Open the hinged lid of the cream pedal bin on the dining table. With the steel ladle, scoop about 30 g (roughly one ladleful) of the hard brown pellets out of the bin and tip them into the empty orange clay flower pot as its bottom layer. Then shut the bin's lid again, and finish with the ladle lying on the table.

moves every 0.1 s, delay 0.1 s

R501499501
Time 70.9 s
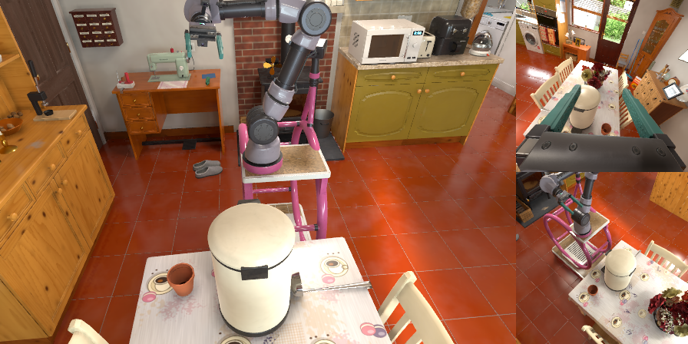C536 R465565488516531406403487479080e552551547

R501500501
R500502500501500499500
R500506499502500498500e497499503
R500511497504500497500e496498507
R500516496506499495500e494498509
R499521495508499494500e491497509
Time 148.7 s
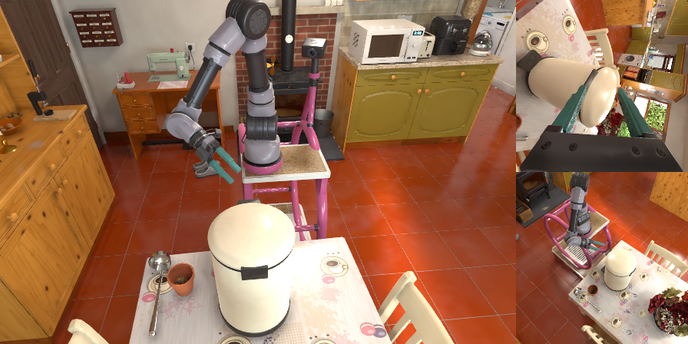C536 R484649451569550447540413469060e497544517

hold
hold
hold
hold
hold
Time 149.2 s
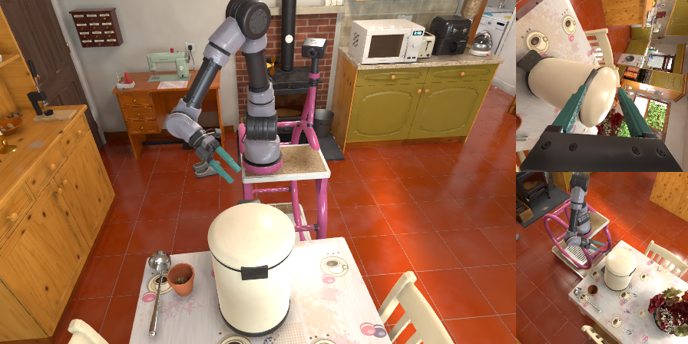C536 R483649451569550447539413469060e497544517

hold
hold
hold
hold
hold
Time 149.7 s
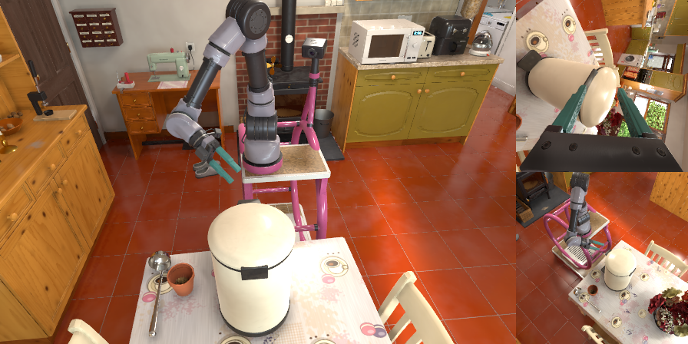C536 R483649451569550447539413469060e497544517

done
